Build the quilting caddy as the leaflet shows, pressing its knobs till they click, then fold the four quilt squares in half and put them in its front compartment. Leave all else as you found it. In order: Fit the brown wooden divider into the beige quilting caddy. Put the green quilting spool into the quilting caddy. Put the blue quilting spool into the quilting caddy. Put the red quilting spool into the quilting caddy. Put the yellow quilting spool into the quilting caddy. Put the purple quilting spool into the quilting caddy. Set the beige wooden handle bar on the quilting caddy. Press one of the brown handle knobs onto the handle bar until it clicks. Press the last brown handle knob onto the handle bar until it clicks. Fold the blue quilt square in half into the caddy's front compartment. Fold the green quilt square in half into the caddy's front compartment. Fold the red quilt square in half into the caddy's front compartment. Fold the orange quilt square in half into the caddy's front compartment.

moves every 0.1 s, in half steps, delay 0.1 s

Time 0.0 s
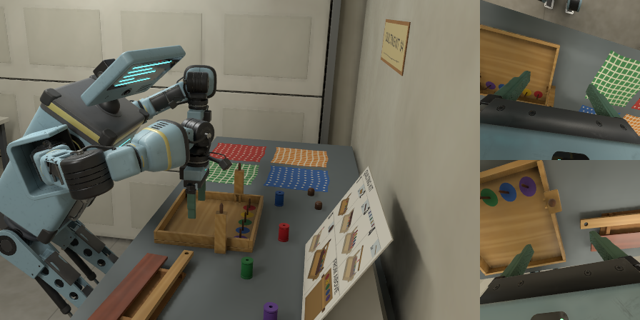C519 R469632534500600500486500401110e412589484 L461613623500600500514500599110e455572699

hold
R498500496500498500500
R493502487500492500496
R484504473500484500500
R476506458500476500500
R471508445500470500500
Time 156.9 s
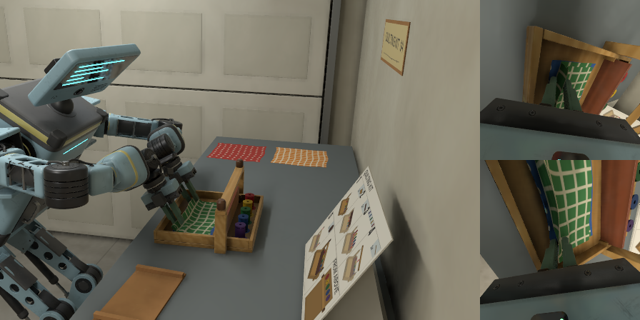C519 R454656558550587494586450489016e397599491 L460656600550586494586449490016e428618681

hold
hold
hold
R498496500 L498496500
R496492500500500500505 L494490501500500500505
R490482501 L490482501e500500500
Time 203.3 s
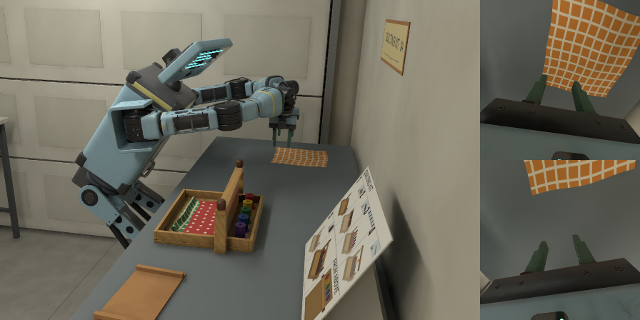C519 R545637708500600501598500481049e489593656 L553637750500600500598500481049e499594805

B525529499
B523527499
B520524500
B518521500
B515518500
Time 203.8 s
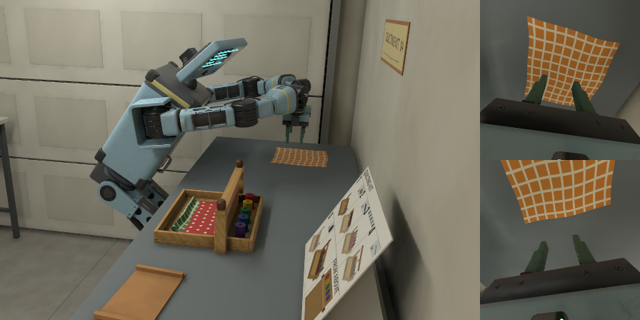C519 R560637721500600501598500481049e503593669 L568637763500600500598500481049e514594818

B512515500
B509511500
B506507500
B504504500
hold
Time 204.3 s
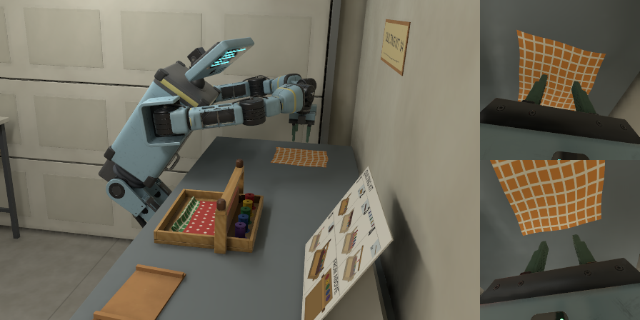C519 R567637728500600501598500481049e510593676 L575637770500600500598500481049e521594825

hold
hold
hold
hold
hold
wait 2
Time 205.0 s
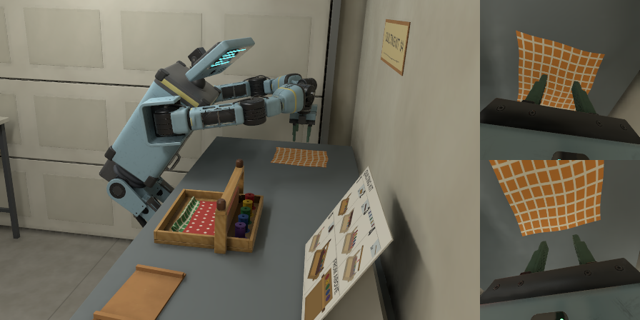C519 R567637728500600501598500481049e510593676 L575637770500600500598500481049e521594825

R500508502 L500508502
R500518504 L499518506
R499536510 L499536510
R497550512 L497550512
R497560514 L497560514
R499562516 L498562518
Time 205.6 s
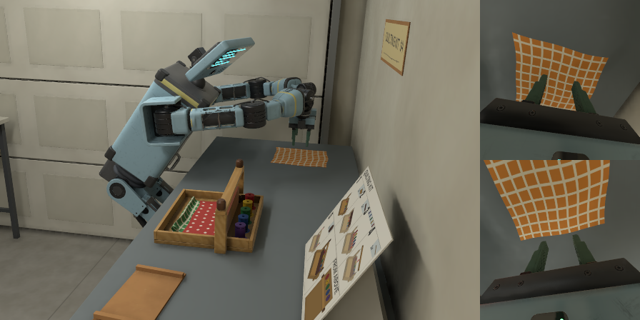C519 R567644730500600501598500481049e511597677 L575644772500600500598500481049e521598828

R497562516 L498564518
R497558514 L499560516
R499548510498500500500 L497548510
R499536506e501512512 L498536504
R500526502e500506504 L500526502
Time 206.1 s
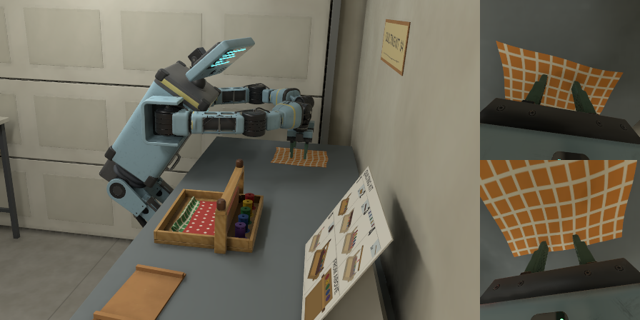C519 R566659733500600500598500481049e511606679 L574659776500600500598500481049e520605832

R500518500 L500518502
R498514500 L500514500
R500508500 L500510500
R500504500
hold
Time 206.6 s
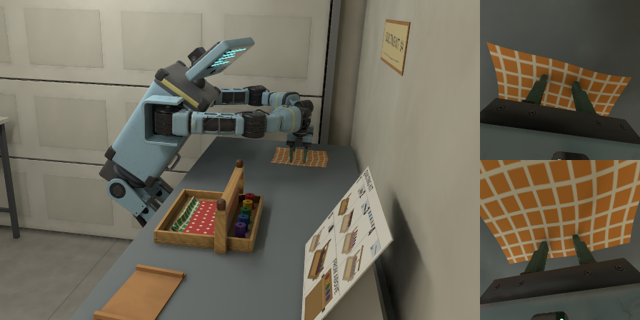C519 R566664733500600500598499481049e511607679 L574664776500600500598500481049e520607832

hold
R500504500500500500494 L500506500502500502494
hold
hold
hold
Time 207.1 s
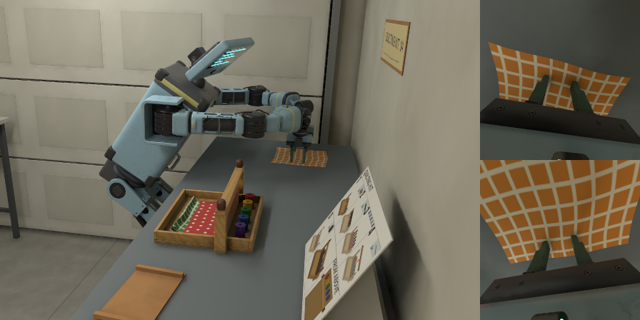C519 R566664734501600500598499481043e511607679 L574664776500600500598500481043e520607832

R502504500500500500494 L500506500500500502494
hold
hold
hold
R500504500500500500493 L498506500500500500494
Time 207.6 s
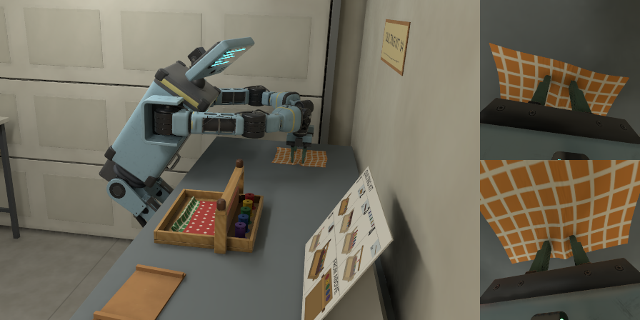C519 R566664734500600500598500481037e511607679 L574664776500600500598500482037e520607832

hold
hold
hold
R502504500500500502494 L498506500502500502493
hold
R500504500500500500500
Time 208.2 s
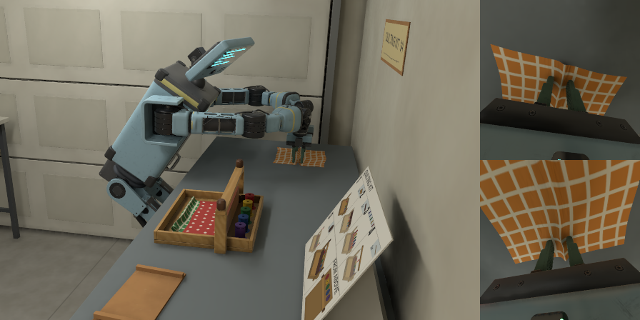C519 R566664734500600500598500481025e511607680 L574664776500600500598500482025e520607832

hold
R500504500500500500494 L500506500500500502494
hold
hold
hold
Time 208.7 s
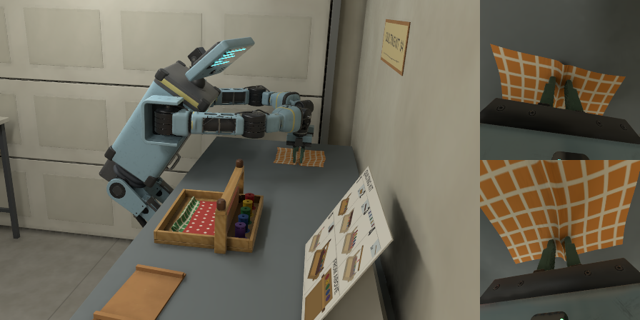C519 R566664734500600500598500481019e511607679 L574664776500600500598500482019e520607832

R500504500500500500494 L498506502500500500494
hold
hold
hold
R500504500500500502494 L500506500502500502495
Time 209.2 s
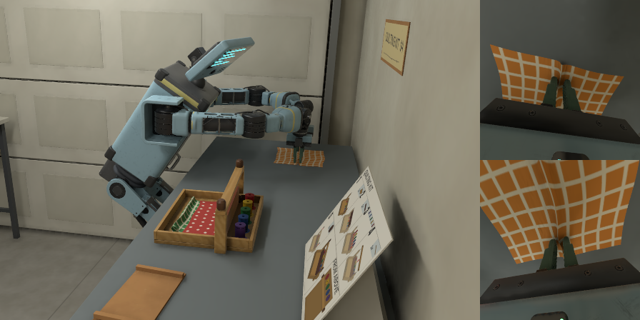C519 R566664734501600500598499481013e511607679 L574664776501600499598499482013e520607832

hold
R500504500500500500503 L500506500500502502503
hold
R500504500500498500495 L498506502500500500495
L500506500
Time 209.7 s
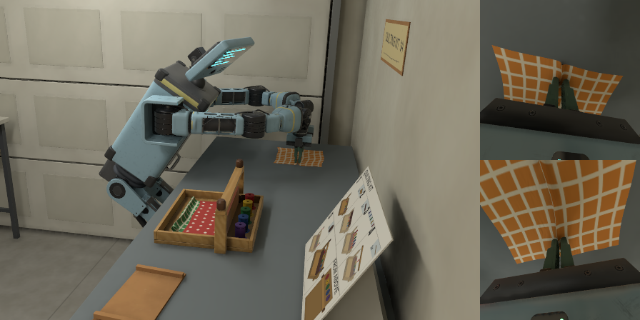C519 R566664734501600500598499481005e511607679 L574664776500600500598500481007e520607832

hold
hold
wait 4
R500498500 L500498500
R500488500 L500488500
R500470500 L500470500
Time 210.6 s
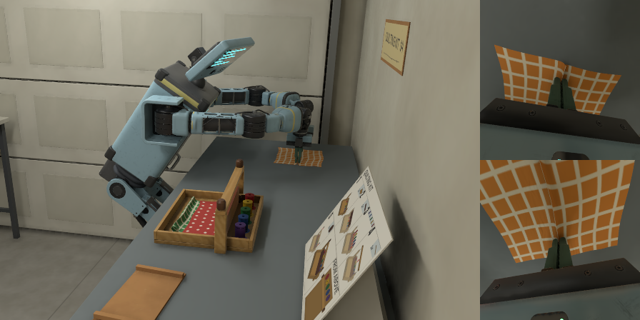C519 R566663734500600500598500482002e511607679 L574663776500600500598500481002e520607832

R500454500 L500454500
R500446500 L500446500
R500446500 L500444500
R500446500 L500446500
R500444500 L500444500
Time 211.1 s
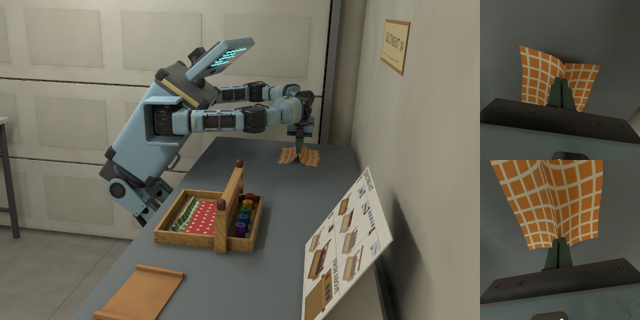C519 R566651734500600500598500482002e511602679 L574651776500600500598500481002e520602832

R500444500e497464508 L500444498
R500444500 L500442498
R500440500 L500440500
R500436498 L500436500
R500436500 L500434500
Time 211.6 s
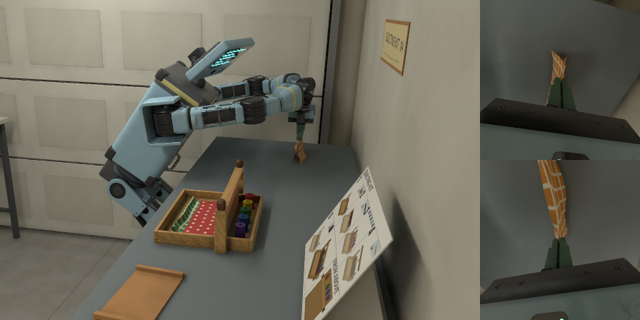C519 R566635734500600500598500482002e510593681 L574635776500600500598500481002e520595830

R500440500 L500440500e497466490
R500454500 L500454500e497472492
R502470500 L500472500e499484494
R500488500 L502488500e501490494
Le498496500
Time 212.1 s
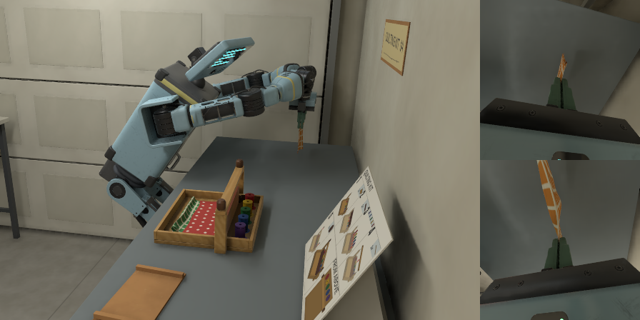C519 R566623734500600500598500482002e509586685 L574623776500600500598500481002e520588828

hold
hold
hold
hold
hold
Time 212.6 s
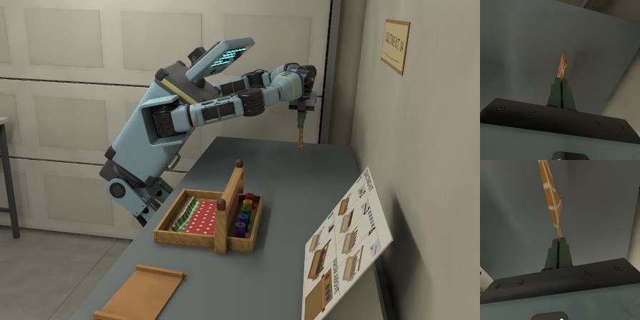C519 R566623734500600500598500482002e509586685 L574623776500600500598500481002e519587827

hold
B498498500
B495494500
B492490500
R498498498 B489486500
B485483500
B482480500
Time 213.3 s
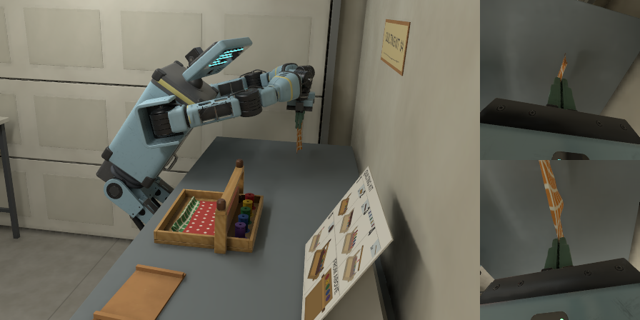C519 R563623730500600500598500482002e505586682 L571623773500600500598500481002e516587824

B480477500
B478474500
B476471500
B473468500
B471466501
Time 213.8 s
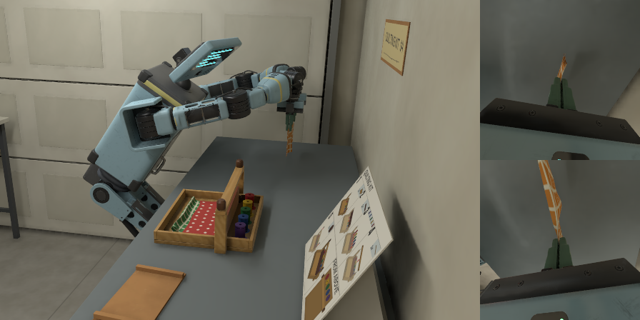C519 R550623719500600500598500482002e493586671 L559623761500600500598500481002e504587812

B470465501
B469463500
L500500500 B468462500
B467461500
B467461500
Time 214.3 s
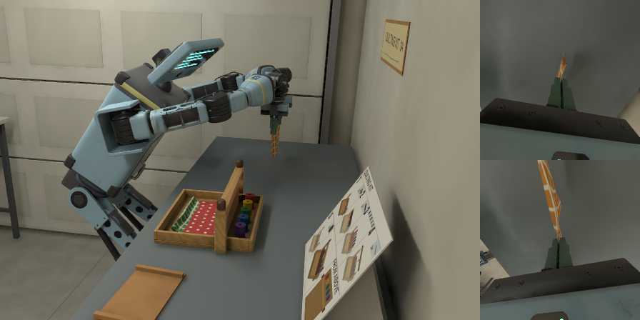C519 R532623702500600500598500482002e474586653 L540623744500600500598500481002e485587795

B466461500
B467461500
B467462500
B468462500
B469463500
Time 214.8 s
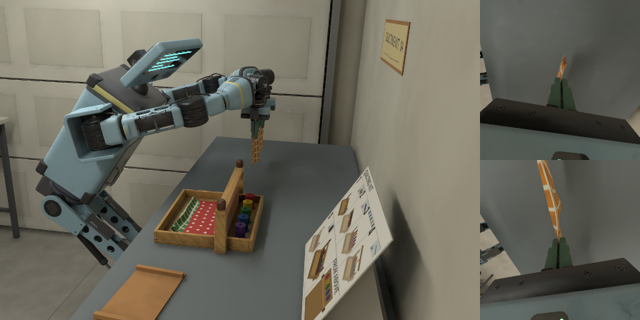C519 R512623683500600500598500482002e454586635 L520622725500600500598500481002e465587777

B471465501
B472468501
B474470500
B476472500
B479475500
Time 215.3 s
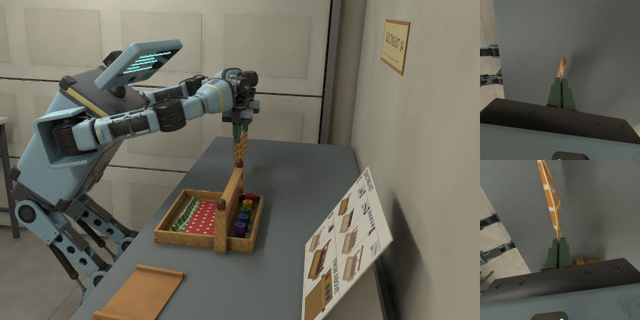C519 R494623667500600500598500482002e437586618 L502622709500600500598500481002e447587760

B481478500
B484481500
B487484500
B490488500
B493492500
